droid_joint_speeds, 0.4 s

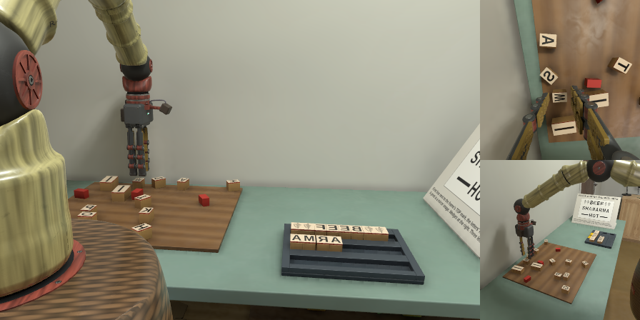R joints 7 51 17 54 0 57 -80, 797 -87 75, -1 1 -100, -96 30 1, 44. Torso joints 231. Base. Camera -392 -195 386, 96 -14 -25, -14 -99 0

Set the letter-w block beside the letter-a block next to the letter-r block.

[0.00, 0.04, 0.01, -0.01, 0.00, -0.04, 0.00, 0.67, 0.000, 0.000, 0.000, 0.000]
